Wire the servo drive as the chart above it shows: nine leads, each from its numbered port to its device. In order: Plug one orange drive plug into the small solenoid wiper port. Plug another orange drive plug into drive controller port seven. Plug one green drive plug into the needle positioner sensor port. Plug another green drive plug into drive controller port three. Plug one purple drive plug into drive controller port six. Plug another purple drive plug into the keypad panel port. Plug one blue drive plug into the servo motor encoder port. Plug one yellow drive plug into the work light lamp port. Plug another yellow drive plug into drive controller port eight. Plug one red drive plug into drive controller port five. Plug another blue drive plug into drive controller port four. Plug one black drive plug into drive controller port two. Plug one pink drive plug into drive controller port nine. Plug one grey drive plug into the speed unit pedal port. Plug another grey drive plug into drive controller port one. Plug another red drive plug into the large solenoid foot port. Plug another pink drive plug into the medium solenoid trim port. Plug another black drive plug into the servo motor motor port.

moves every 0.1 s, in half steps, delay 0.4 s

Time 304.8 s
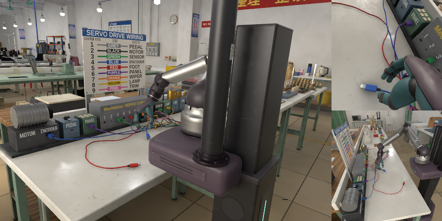C515 R478597507515597483401514493026t515526624i524567625m507567625r490540566l479539559e570507490

hold
R504504489506490502500
R508510480512480503500
R514514471518472503500
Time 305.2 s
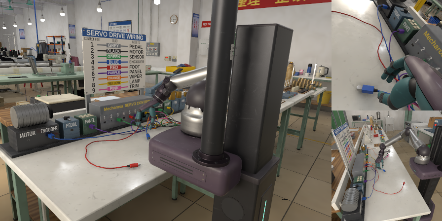C515 R478597508502599483400500493026t515526624i524567625m507567625r490540566l479539559e580517488

R514516469520468504500
R514520471520470504500
R510526474516474504500e517526496
R508530480512482503500
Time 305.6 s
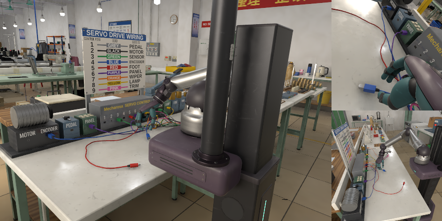C515 R479598506502599488401500484026t515526624i524567625m507567625r490540566l479539559e582518487

R505530487
R503520493
hold
hold
